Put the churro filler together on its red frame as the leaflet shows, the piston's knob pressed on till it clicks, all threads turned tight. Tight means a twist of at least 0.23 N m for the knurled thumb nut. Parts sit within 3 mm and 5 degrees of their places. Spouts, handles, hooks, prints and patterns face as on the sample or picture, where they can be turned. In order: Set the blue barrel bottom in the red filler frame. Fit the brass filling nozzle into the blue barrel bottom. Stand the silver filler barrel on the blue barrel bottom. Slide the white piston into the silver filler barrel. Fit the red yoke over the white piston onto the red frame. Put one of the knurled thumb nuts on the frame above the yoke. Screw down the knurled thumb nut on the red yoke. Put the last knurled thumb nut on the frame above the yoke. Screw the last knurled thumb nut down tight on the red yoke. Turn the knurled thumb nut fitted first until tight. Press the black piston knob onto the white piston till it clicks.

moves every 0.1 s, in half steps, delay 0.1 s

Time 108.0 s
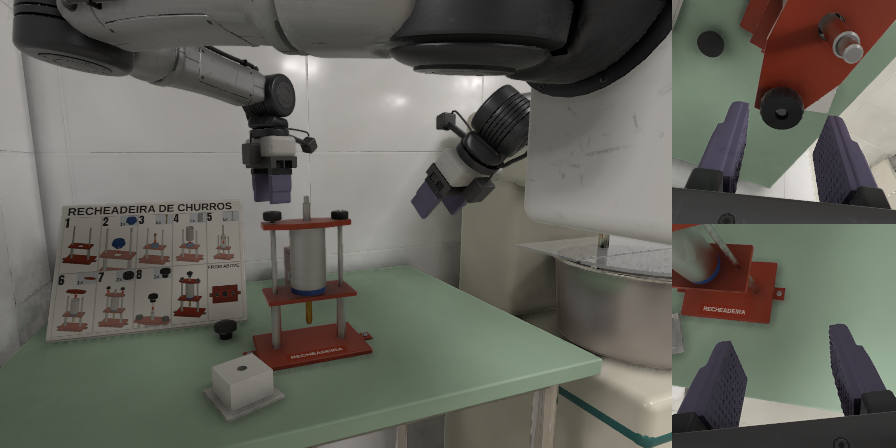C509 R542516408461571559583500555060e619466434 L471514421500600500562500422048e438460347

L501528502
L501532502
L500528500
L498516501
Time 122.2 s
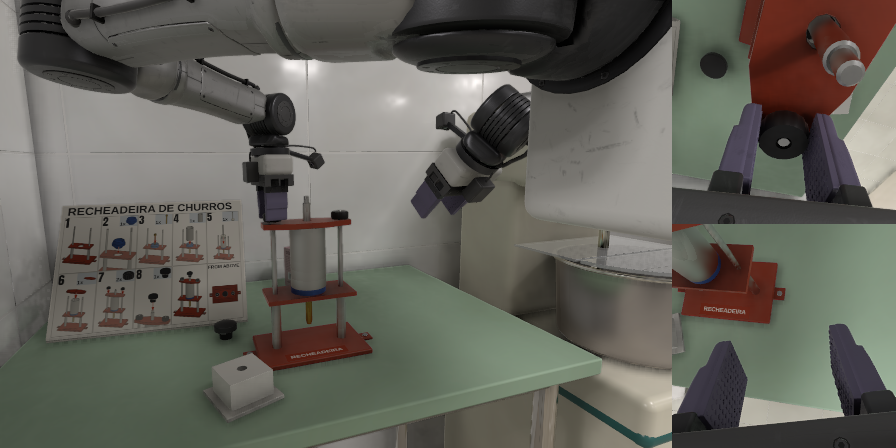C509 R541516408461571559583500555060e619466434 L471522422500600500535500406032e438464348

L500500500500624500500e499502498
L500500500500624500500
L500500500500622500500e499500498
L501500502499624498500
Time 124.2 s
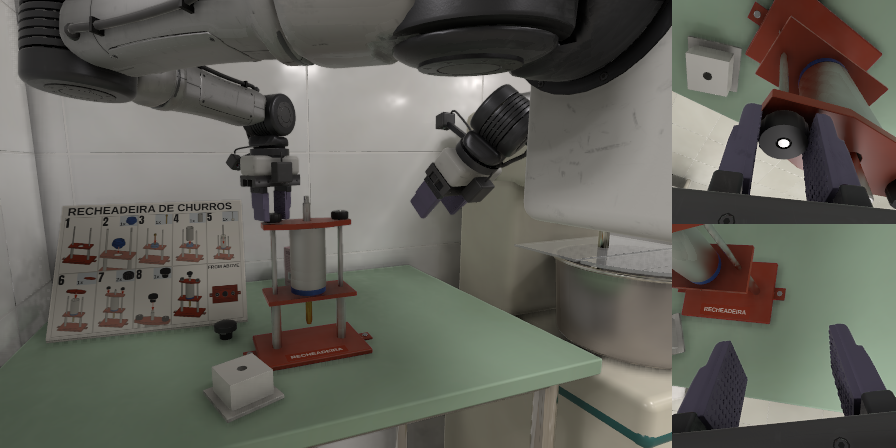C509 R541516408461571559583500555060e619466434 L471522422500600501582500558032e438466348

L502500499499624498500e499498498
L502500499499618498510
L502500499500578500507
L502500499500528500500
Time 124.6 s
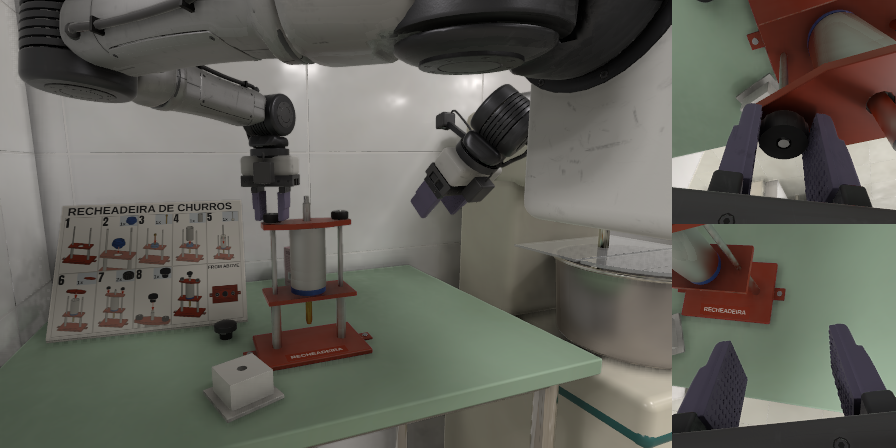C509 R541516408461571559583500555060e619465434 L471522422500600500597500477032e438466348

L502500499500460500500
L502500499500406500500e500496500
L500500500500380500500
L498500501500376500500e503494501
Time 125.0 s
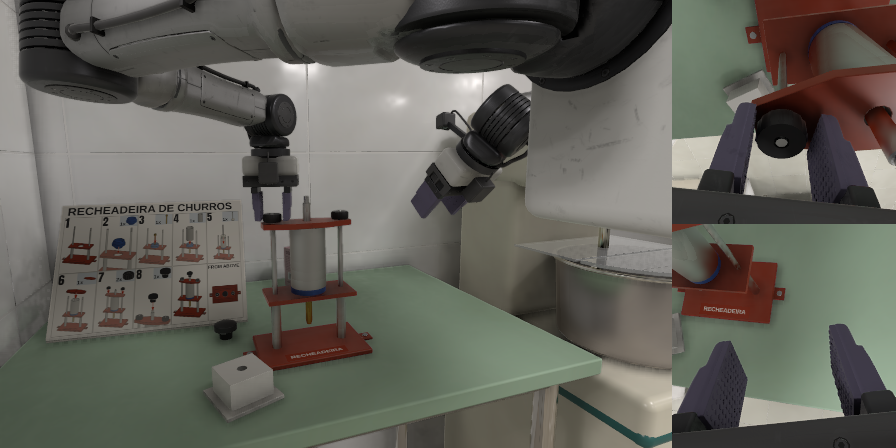C509 R541516408461571559583500555060e619465434 L472522422500600500599500514039e438467348

L500502500500376500500
L500498500500376500500
L500496500500376500500e501492502
L498500501500376500500
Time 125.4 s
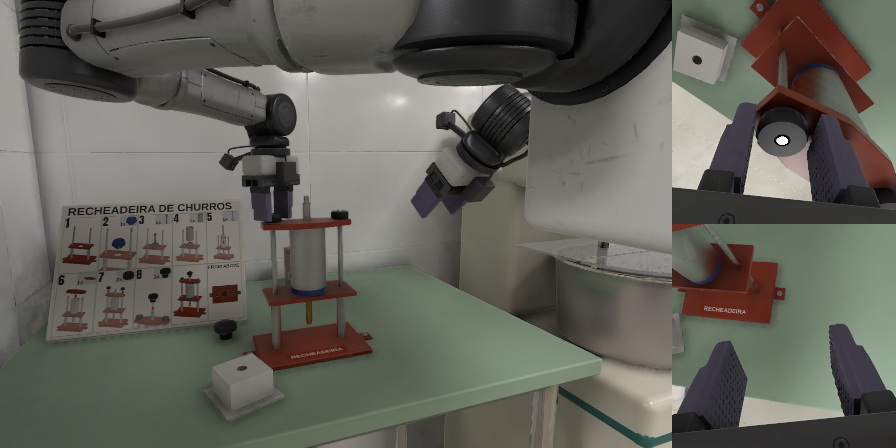C509 R541516408461571559583500555060e619466434 L471522422500600500551500586039e438466348

L500500500500376500500
L501502497500376500500e500500500
L500500500500376500500
L500500500500378500500
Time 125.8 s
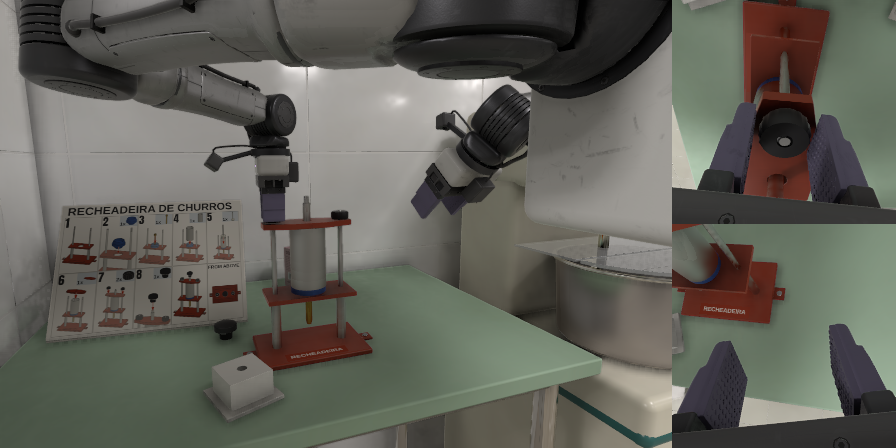C509 R541516408461571559583500555060e619466434 L471522422500600500465500594039e438466348

L500500500500376500500e500498500
L500500500500376500500
L500500500500376500500e500494500
L500502500500378500500
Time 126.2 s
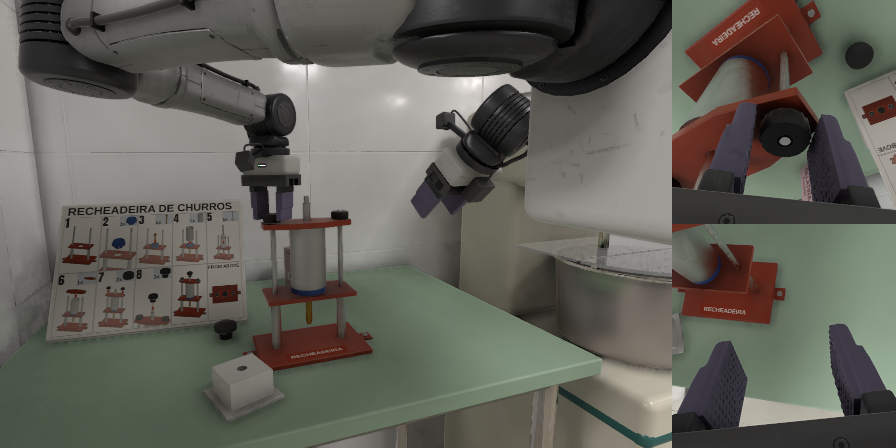C509 R541516408461571559583500555060e619466434 L471522422500600500405500532039e438465348

L500500500500378500500e501496502
L500500500500376500500
L500498500500374500500e502494499
L500500500500376500500
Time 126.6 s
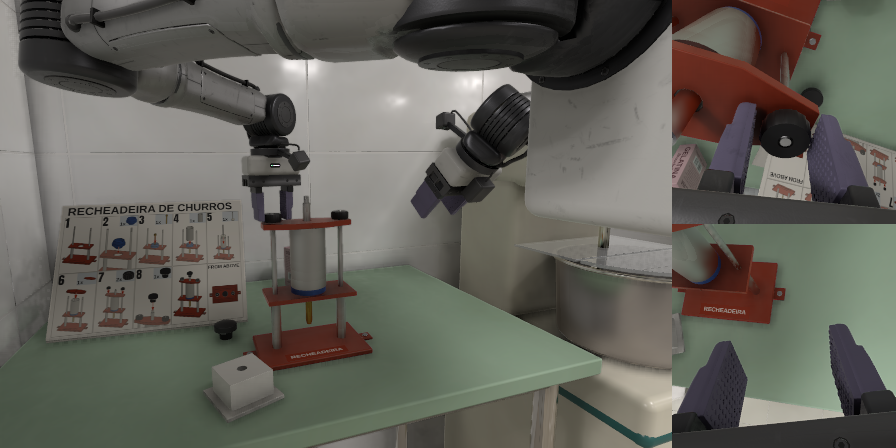C509 R541516408461571559583500555060e619465434 L471522422500600500415500447039e438465348

L500500500500376500500
L500498500500376500500e501492502
L500502500500376500500
L500500500500376500500
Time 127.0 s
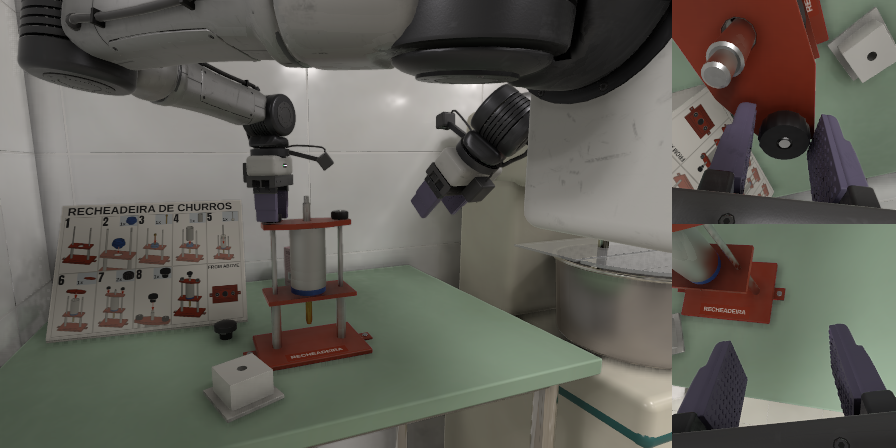C509 R541516408461571559583500555060e619466434 L471522422500600500489500401039e438464348

L500502500500376500500
L500498500500384500487e500496500
L500498500500424500500
L500500500500466500500
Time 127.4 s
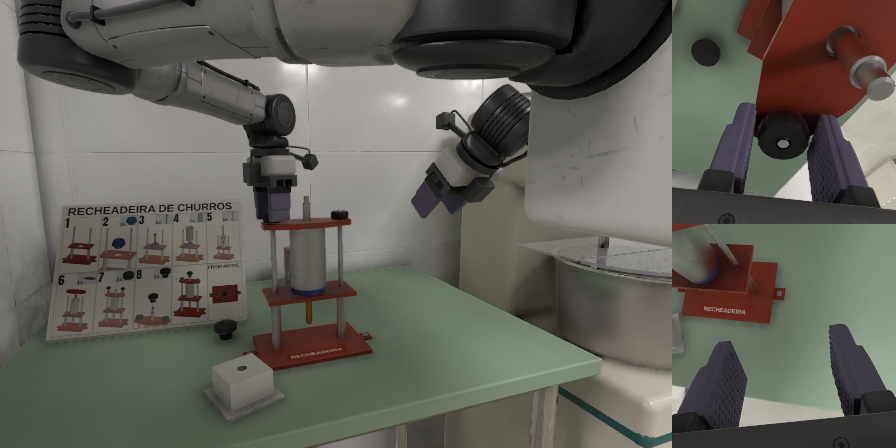C509 R541516408461571559583500555060e619466434 L471522422500600500567500425039e438464348

L500502500500490500500
hold
hold
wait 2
L500500500500550500500
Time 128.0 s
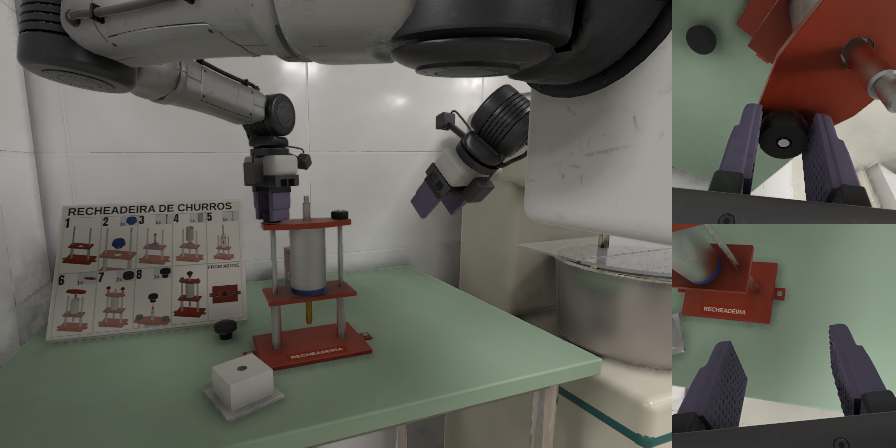C509 R541516408461571559583500555060e619466434 L471522422500600500572500431032e438464348

L500500500500600500500e500500500
L500500500500622500500
L500500500500622500500
L500500500500624500500e500500500
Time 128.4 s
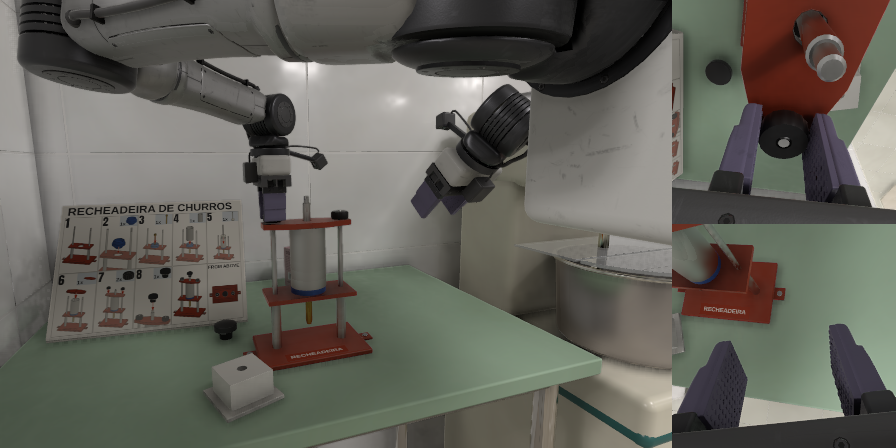C509 R541516408461571559583500555060e619466434 L471522422500600500524500403032e438464348

L500500500500624500500
L500500500500624500500
L501500502500624500500e500502500
L501500502499624498500
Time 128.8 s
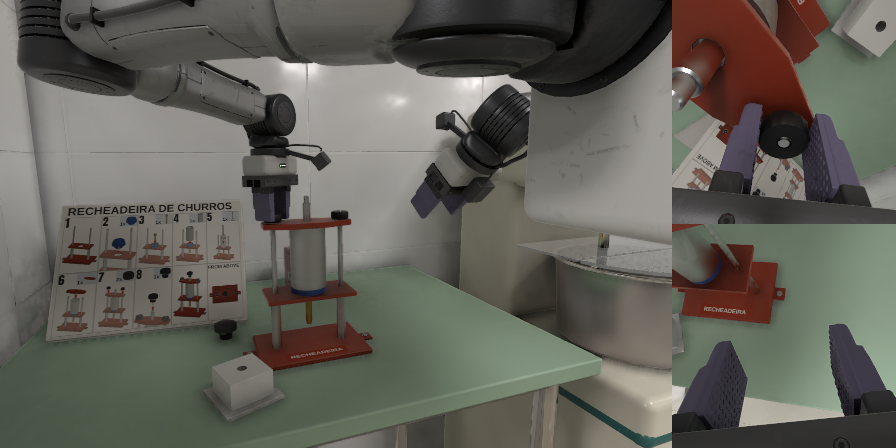C509 R541516408461571559583500555060e619466434 L471522422500600500440500420032e438465348

L501500502499624498500
L501500502500624500500e500500500
L501500502502624499500
L501500502502624499500
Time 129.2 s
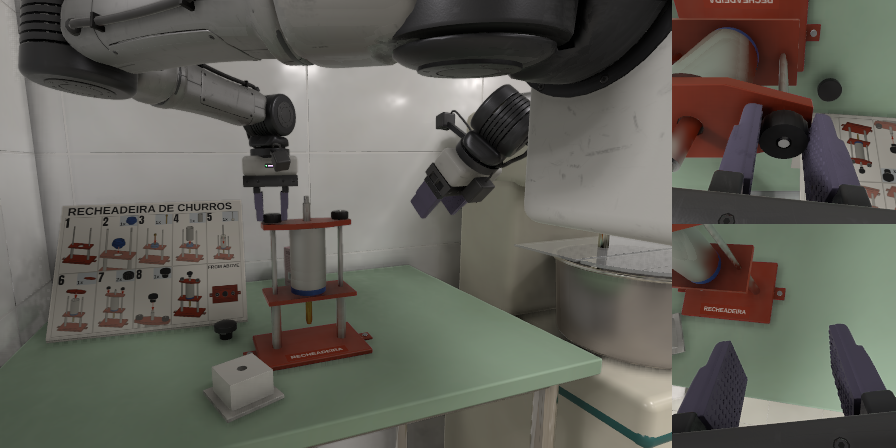C509 R541516408461571559583500555060e619466434 L471522421500600499400500497032e438465348

L501500502500624500500e500502500
L503500501500624500500
L503500501499624498500e500500500
L503500501499624498500
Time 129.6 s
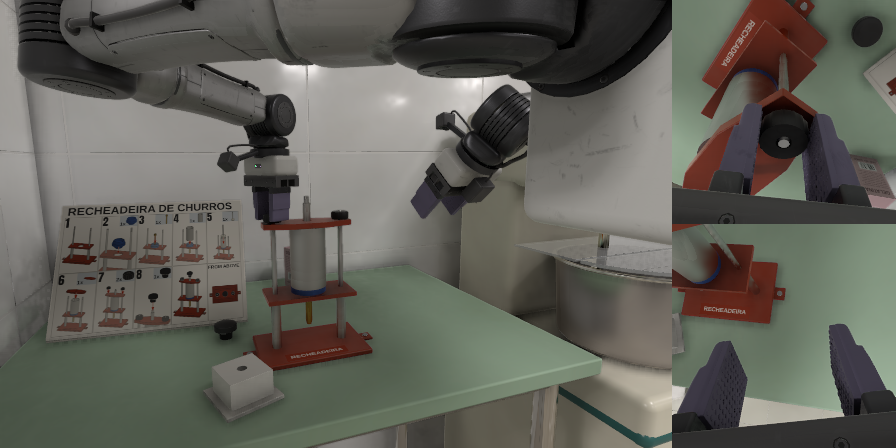C509 R541516408461571559583500555060e619466434 L471522422499600500435500576032e438466348

L503500501499624498500e500500500
L503500501500624500500
L503500501500624500500
L503500501500624500500e500502500
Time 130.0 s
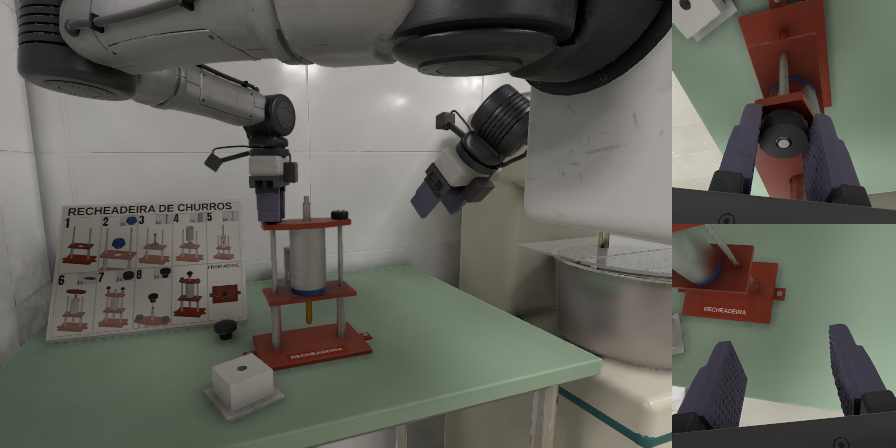C509 R541516408461571559583500555060e619466434 L471522422499600500518500598032e438466348

L503500501499624498500
L502500499499624498500e500498500
L502500499500624500500
L502500499500624500500
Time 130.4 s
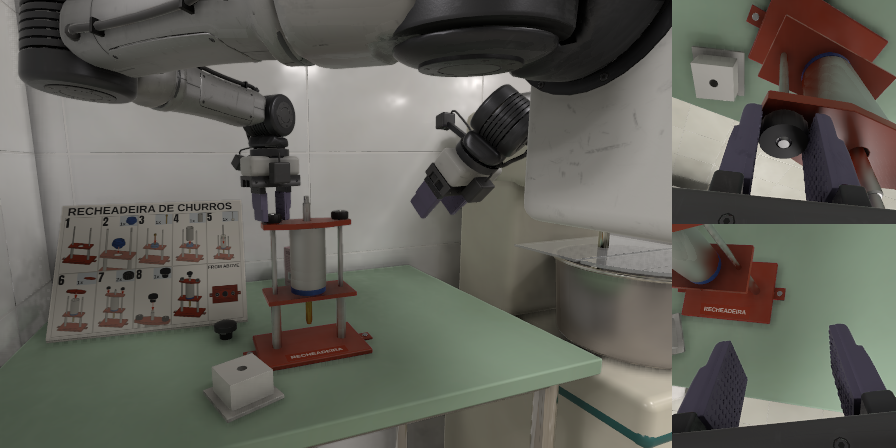C509 R541516408461571559583500555060e619466434 L471522422500600500588500548032e438466348

Re500498500 L502500499500616500510e500500500
L502500499500578500507
L502500499500528500500
L502500499500460500500
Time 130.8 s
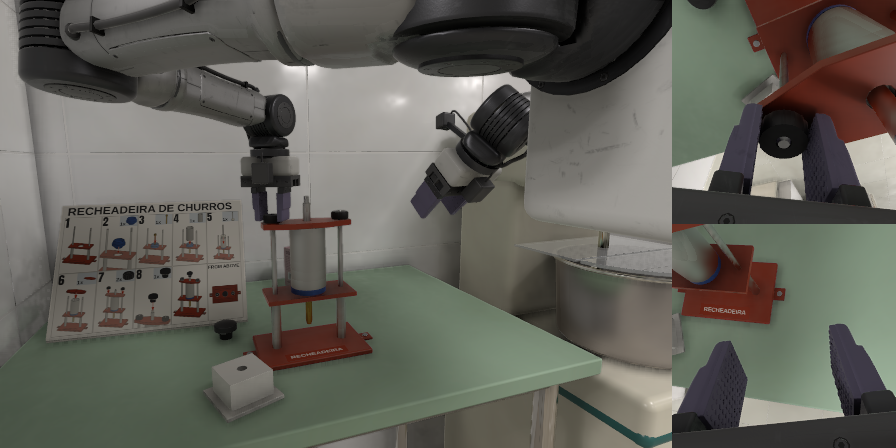C509 R541516408461571559583500555060e619465434 L471522422500600500596500473032e438466348

L502500499500408500500e499500498
L500502500500384500500
L498500501500378500500e500496500
L498500501500378500500
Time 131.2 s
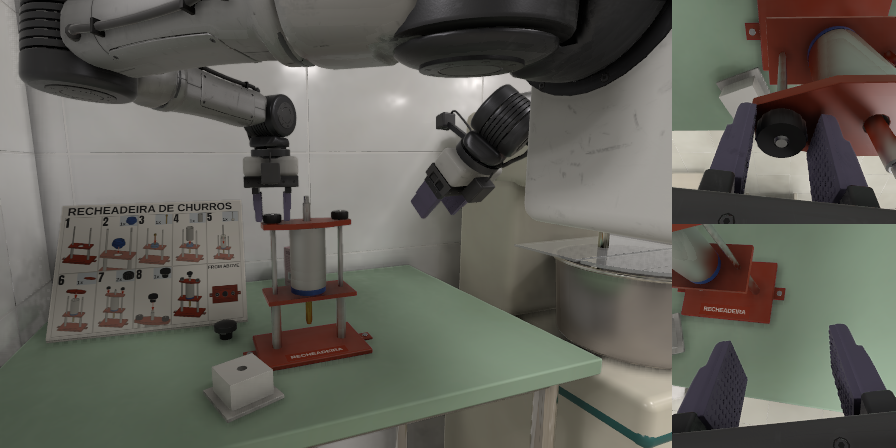C509 R541516408461571559583500555060e619465434 L472522422500600500597500523039e438467348

L500500500500378500500e500496500
L500502500500378500500
L500500500500378500500e503494501
L500500500500378500500
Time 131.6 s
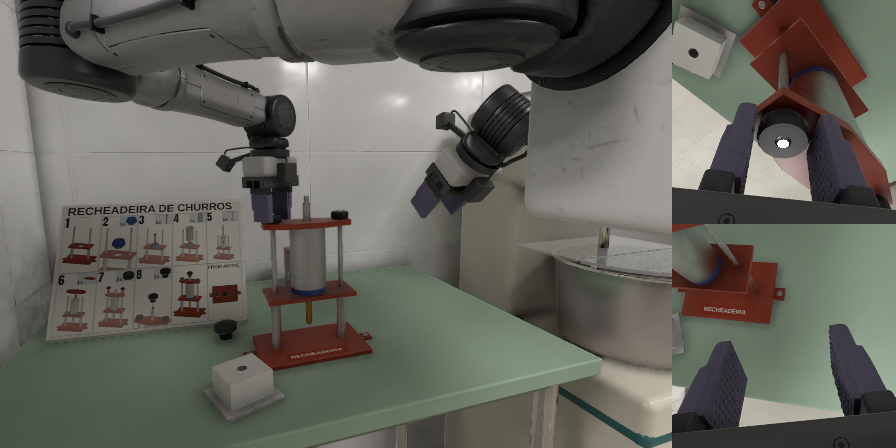C509 R541516408461571559583500555060e618465434 L471522422500600500544500590039e438466348

L500498500500380500500
L500496500500378500500e502492504
L500502500498378501500
L500500500500378500500
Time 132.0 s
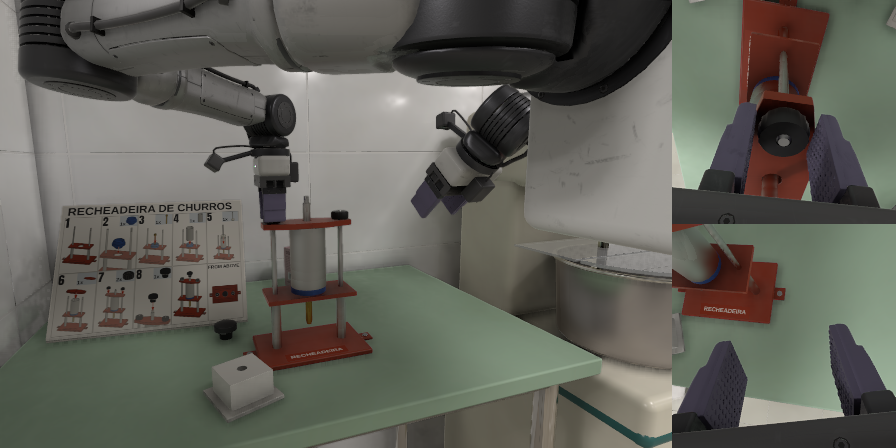C509 R541516408461571559583500555060e619466434 L471522422500600500459500591039e438465348

L500502500500378500500
L500500500500378500500e500498500
L500500500500378500500
L500498500500380500500
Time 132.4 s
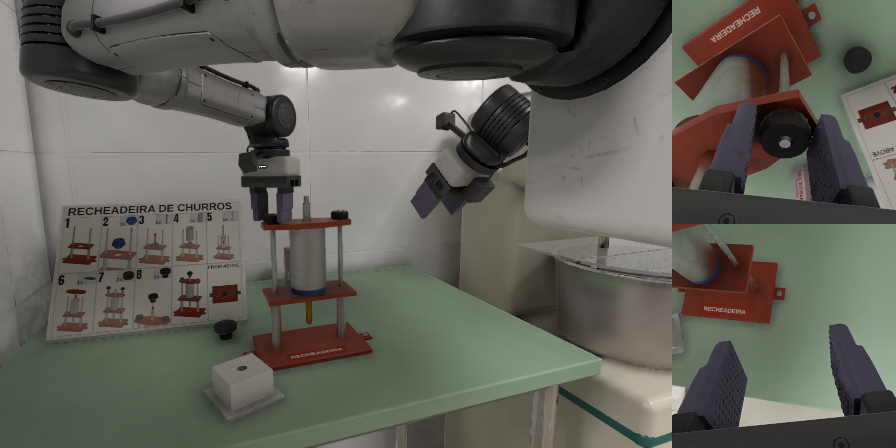C509 R541516408461571559583500555060e619465434 L471522422500600500404500527039e438465348

L499500498500380500500e500498500
L500500500500378500500
L500500500500386500487e500494500
L500500500500424500500
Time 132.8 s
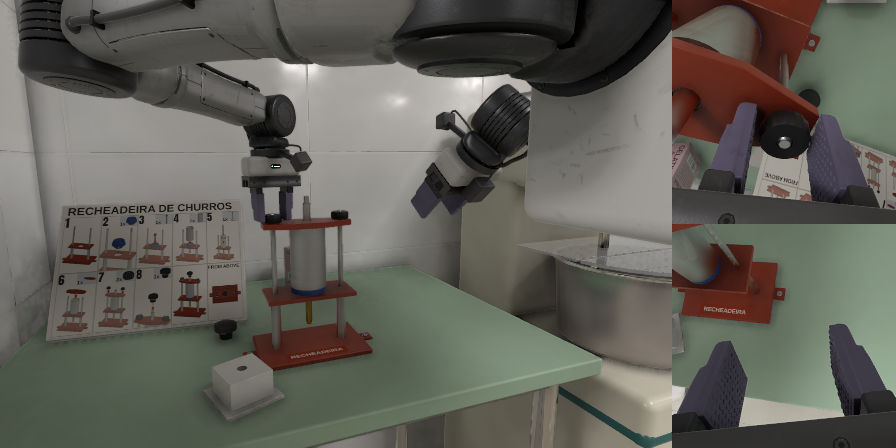C509 R541516408461571559583500555060e619465434 L471522422500600500417500444039e438465348

L500500500500466500500
L500500500500490500500
hold
hold
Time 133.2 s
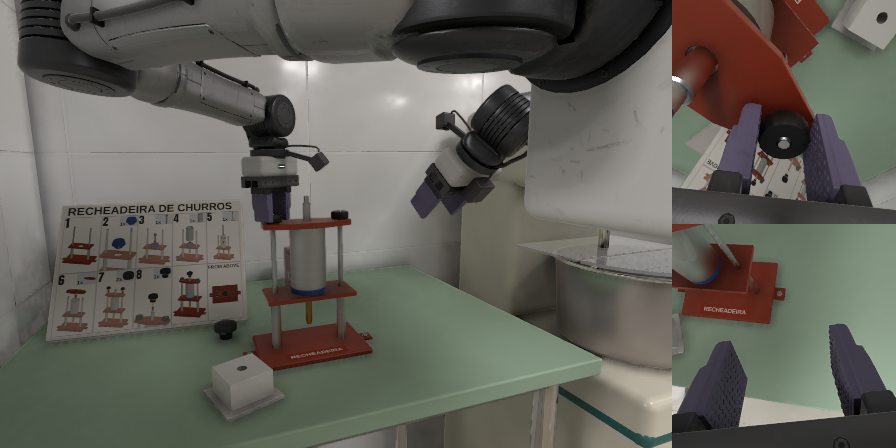C509 R541516408461571559583500555060e618465434 L471522422500600500442500418032e438465348

hold
hold
L501500502500546500500
L501500502500590500500
L501500502500610500500e499500498
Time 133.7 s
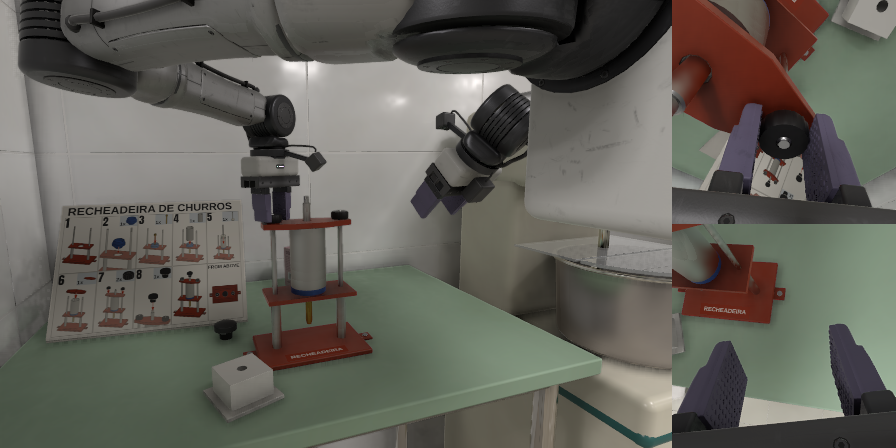C509 R541516408461571559583500555060e618465434 L471522422500600500427500432032e438465348

L501500502500612500500
L501500502500614500500
L501500502500612500500e499500498
L503500501500612500500
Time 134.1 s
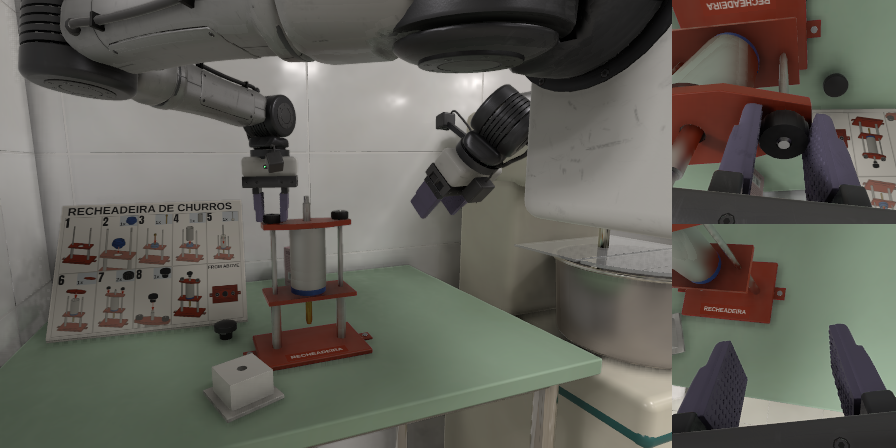C509 R541516408461571559583500555060e618465434 L471522422500600500400500506032e438466348

L503500501499612498500
L503500501499612498500e499502498
L503500501500610500500
L503500501500610500500e499500498
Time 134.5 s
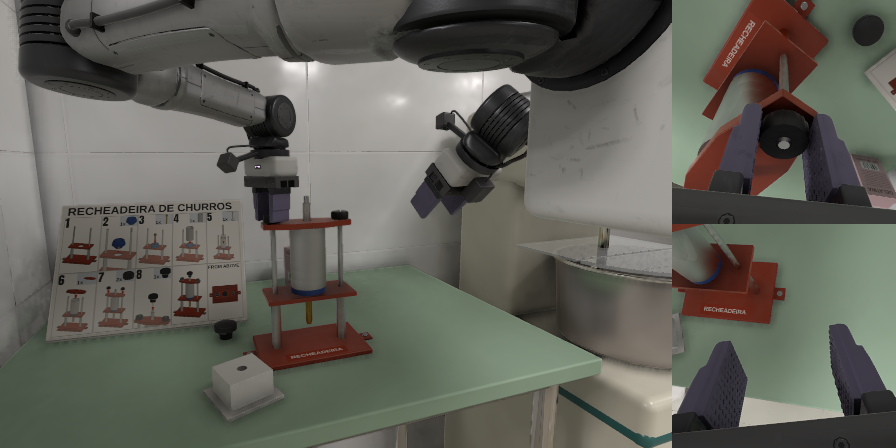C509 R541516408461571559583500555060e618465434 L471522422499600500435500576032e438466348

L503500501499612498500
L503500501499614498500e499500498
L503500501499612498500
L503500501500612500500
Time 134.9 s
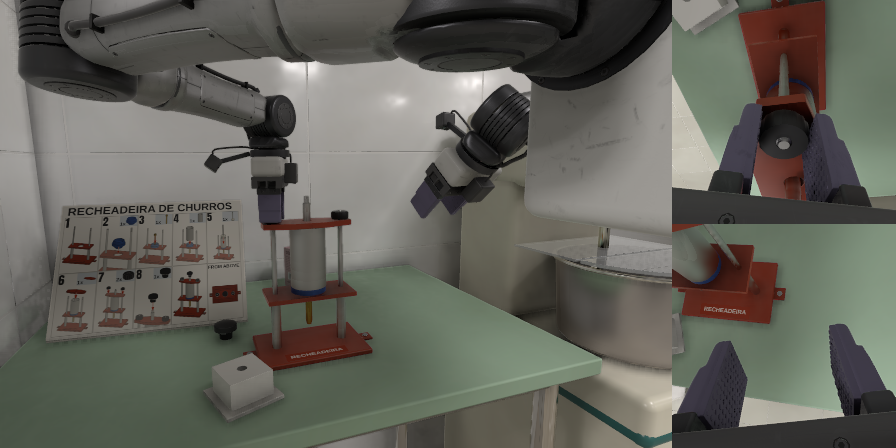C509 R541516408461571559583500555060e618465434 L471522422499600500510500600032e438466348

L503500501500608500500e502498499
L503500501499600498500
L503500501499590498500
L503500501500584500500
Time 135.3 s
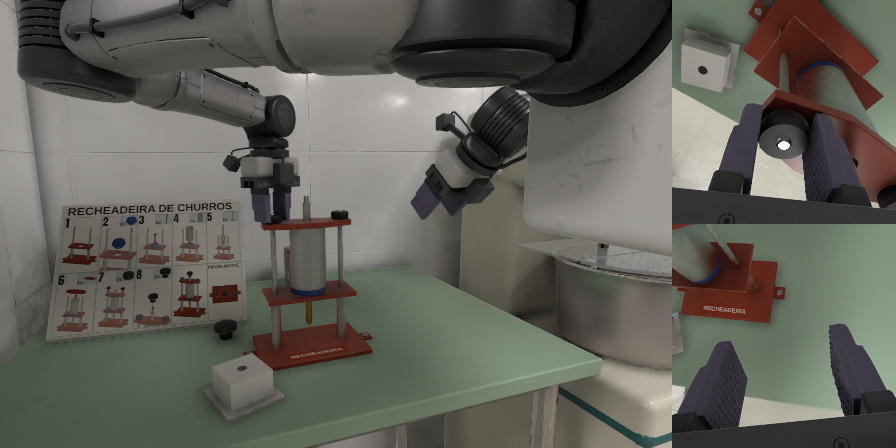C509 R541516408461571559583500555060e619466434 L471522422500600500575500566032e438466348

L503500501500584500500e501494502
L502500499500584500500
L501500502500578500500
L501500502500550500500
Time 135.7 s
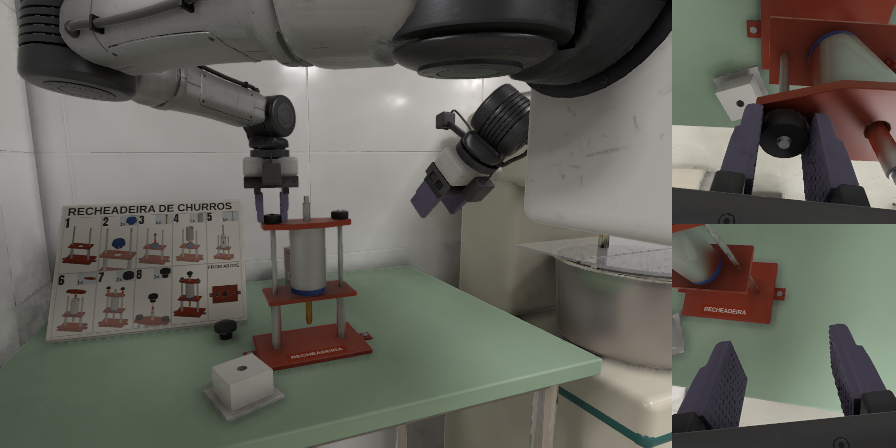C509 R541516408461571559583500555060e619465434 L471522422500600500599500513031e438466348

hold
hold
hold
L503500501500504500510
L503500501500500500509
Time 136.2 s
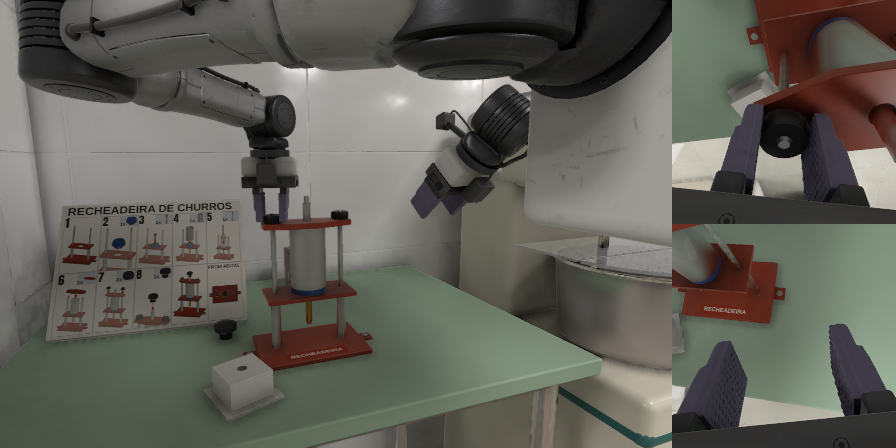C509 R541516408461571559583500555060e619465434 L471522422500600500600500498030e438467348

L501500502500458500500
L500500500500412500500e499498498
L499500498500388500500
L500500500500382500500e499498498
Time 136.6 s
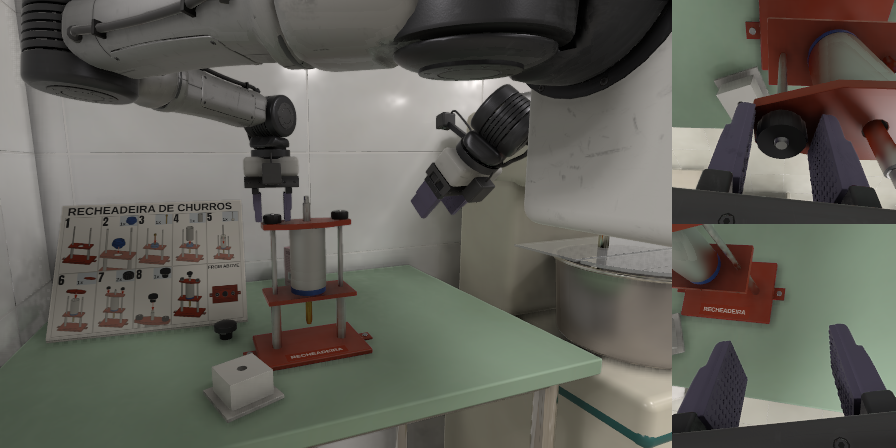C509 R541516408461571559583500555060e619465434 L471522422500600500596500527040e438467348

L500502500500382500500
L500500500500382500500e499496498
L500500500500382500500
L500500500500390500484
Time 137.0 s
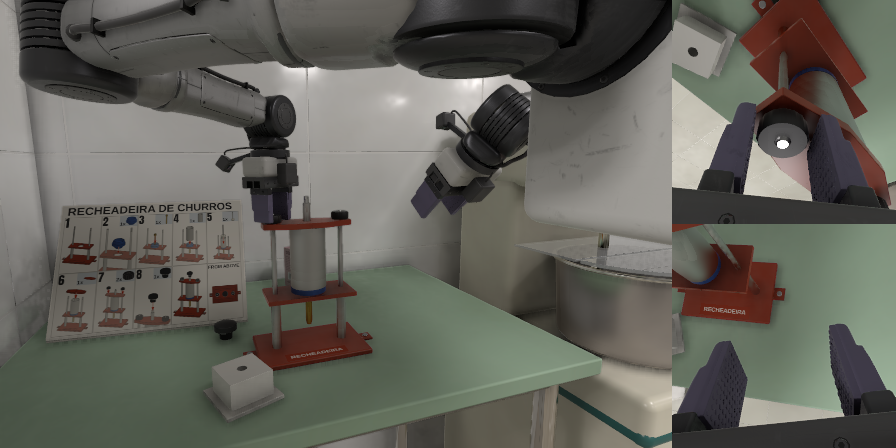C509 R541516408461571559583500555060e619465434 L471523422500600500543500590039e438466348

L500502500500428500500e501498502
hold
L500500500500514500500
L500500500500544500493
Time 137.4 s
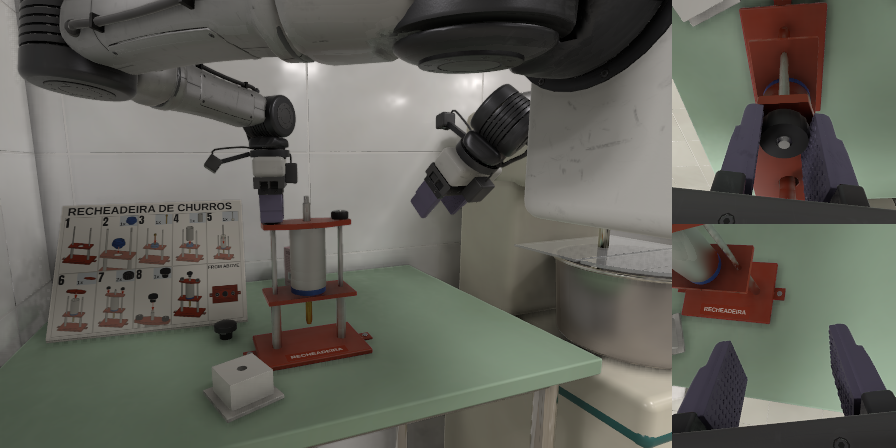C509 R541516408461571559583500555060e618465434 L471522422500600500492500600030e438466348

L500500500500560500500
L500500500500560500500
L500500500500540500500
hold
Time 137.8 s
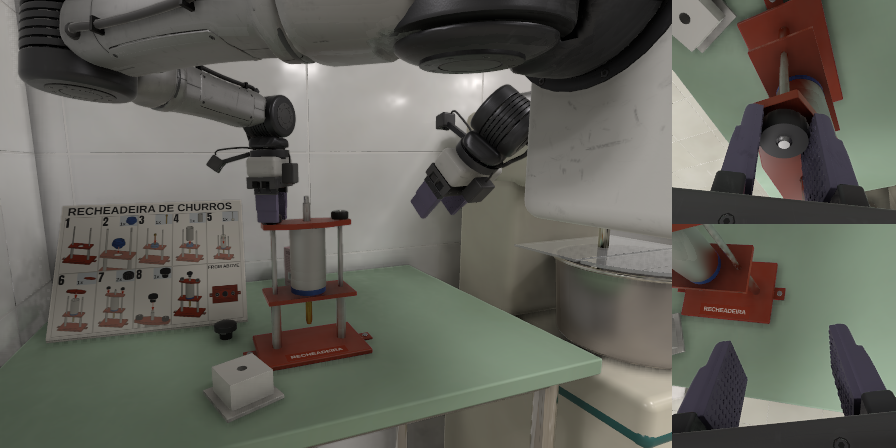C509 R541516408461571559583500555060e618465434 L471523422500600500526500597030e438467348

hold
hold
L501500502500504500511
hold
hold
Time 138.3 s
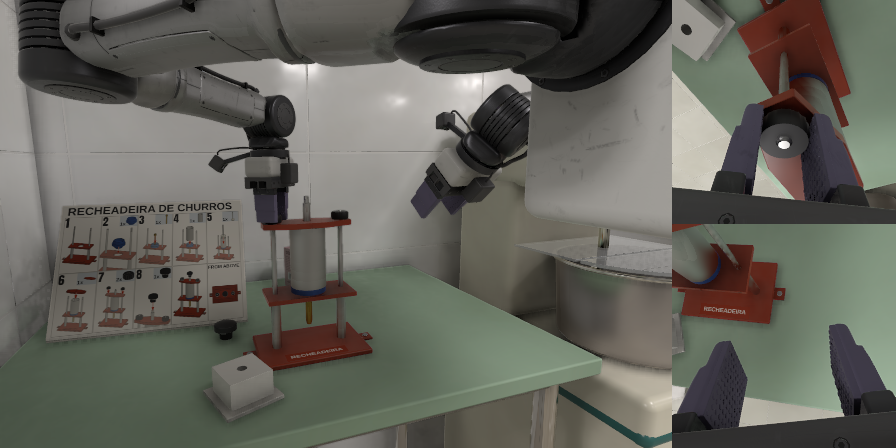C509 R541516408461571559583500555060e618465434 L471523422500600500532500595030e438467348

L500500500
hold
hold
L500492500
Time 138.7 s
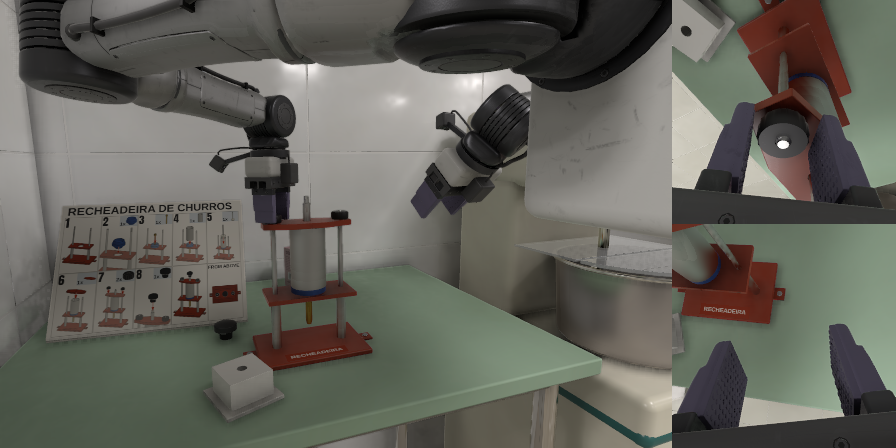C509 R541516408461571559583500555060e618465434 L471523422500600500533500594041e438467348

L500480500500494500500
L503460501500488500500e503474501
L507438501500482500500
L525434507500480500500
